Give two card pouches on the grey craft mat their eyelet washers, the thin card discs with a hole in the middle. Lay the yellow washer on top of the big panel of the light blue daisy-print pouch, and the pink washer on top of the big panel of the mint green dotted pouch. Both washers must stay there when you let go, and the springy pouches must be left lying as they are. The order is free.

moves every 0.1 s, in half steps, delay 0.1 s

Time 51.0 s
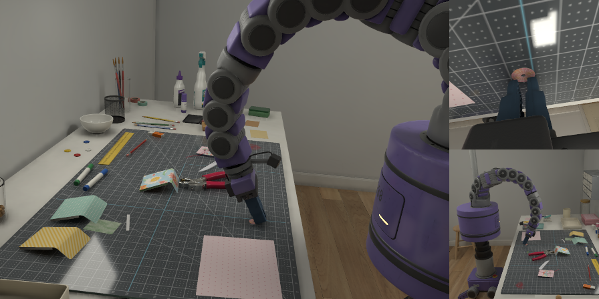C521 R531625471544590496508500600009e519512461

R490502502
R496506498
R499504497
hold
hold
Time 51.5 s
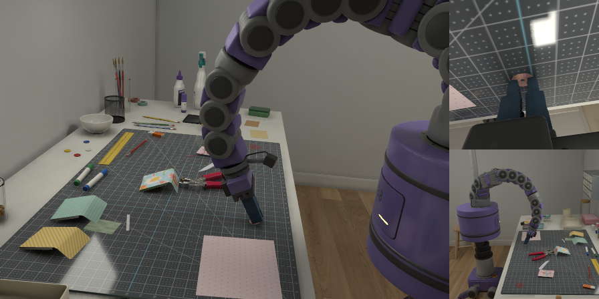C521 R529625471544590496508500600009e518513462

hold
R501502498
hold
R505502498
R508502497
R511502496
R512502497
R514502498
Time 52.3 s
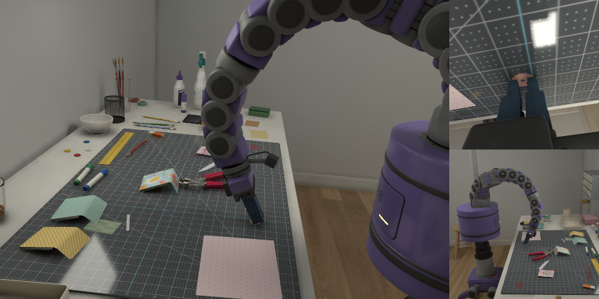C521 R530625471543590496508500600009e518512461

R514502498
R512504497
R512502499
R514502498
R514502498
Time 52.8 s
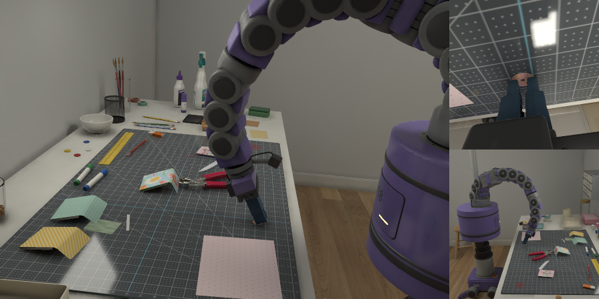C521 R532625471544590496508500600009e519512461

R513504500
R512504499
R512502499
R512502499
R512502499
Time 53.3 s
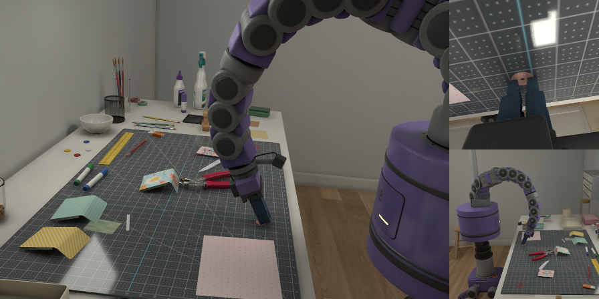C521 R534625471544590496508500600009e519512460

R512502497
R512504497
R512502497
R514502498
R514502498
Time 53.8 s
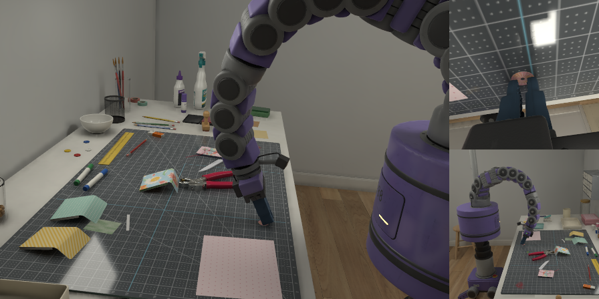C521 R536625471543590497508500600009e519512459

R514504498
R513502500
R513502500
R512502499
R510504498
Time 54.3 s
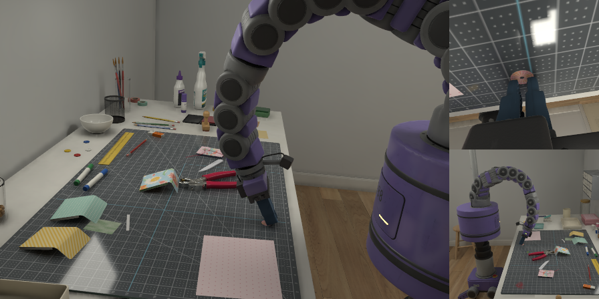C521 R538625471544590496508500600009e519511459

R510504498
R512504497
R512502497
R512502497
R512504499
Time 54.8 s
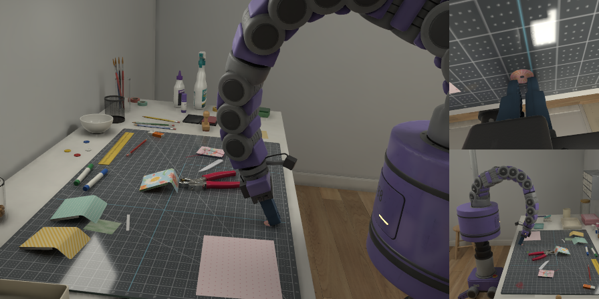C521 R540625470543590497508500600009e520511458

R512502499
R514502498
R514502498
R514502498
R514502498
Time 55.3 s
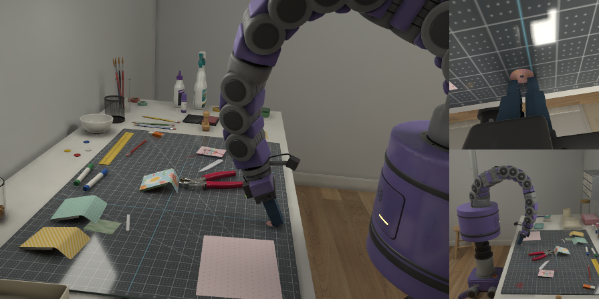C521 R542625470543590497508500600009e520511458

R514502498
R512504499
R512504499
R512502499
R512502499
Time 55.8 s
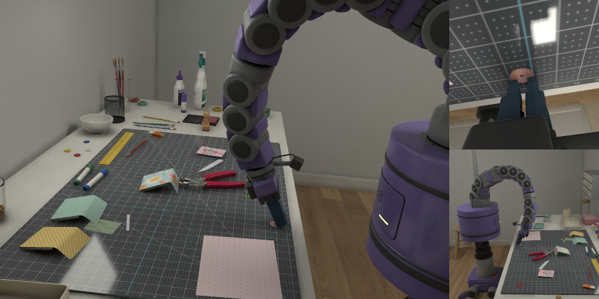C521 R544625470544590496508500600009e520511458

R509502500
R509504500
R510502498
R512502499
R513502500
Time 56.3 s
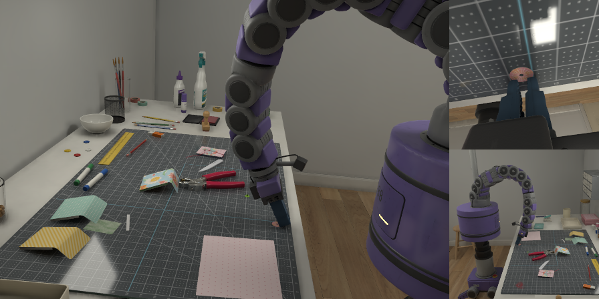C521 R546625470543590497508500600009e520511458

R512502499
hold
hold
R507496499
R504492500
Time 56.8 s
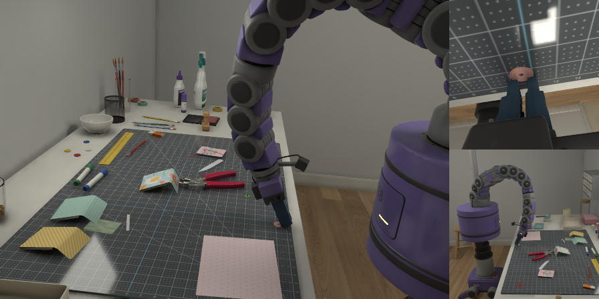C521 R547625470543590497508500600009e520511458

R490492502
R478494505
R483500503
R493506501
R498504499
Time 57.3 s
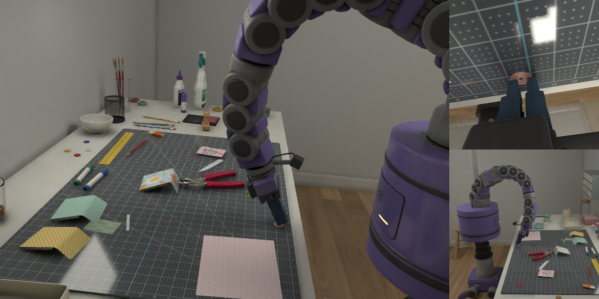C521 R544625471544590496508500600009e520511458

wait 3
R501502498
hold
hold
R501504498
hold
hold
R501502498
hold
hold
R503504499
hold
R505502498
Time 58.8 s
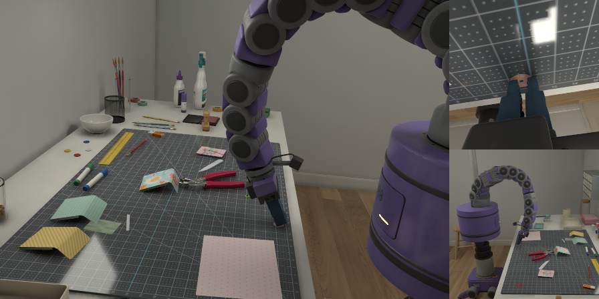C521 R544625471544590496508500600009e520511458

R507502499
R510504498
hold
R508502497
R509502500
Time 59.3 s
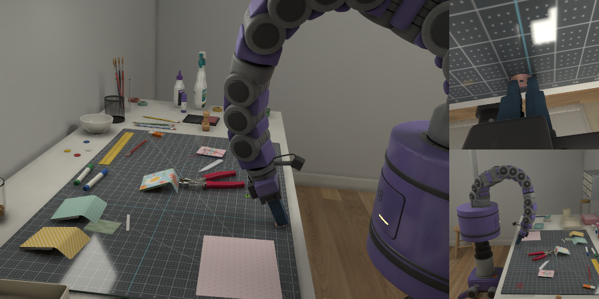C521 R545625470544590496508500600009e520511458

R509504500
R509504500
R510502498
R510502498
R510504498
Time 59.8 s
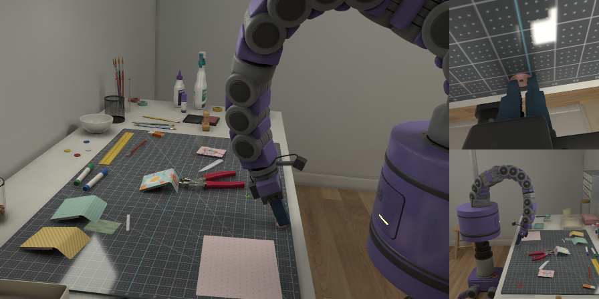C521 R546625470543590496508500600009e520511458

R512504499
R512502499
R512502499
R512502499
R512504499
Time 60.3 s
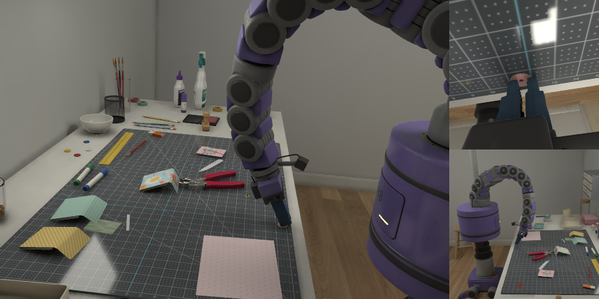C521 R546625470543590497508500600009e520511458

R512502499
R512502499
R512502499
R512502499
R510502498
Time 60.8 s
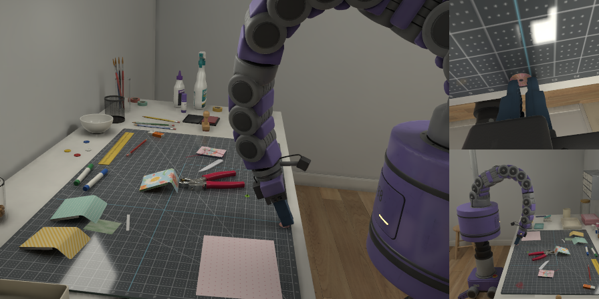C521 R548625470544590496508500600009e521511458

R510502498
hold
R507502499
R507504499
R507502499
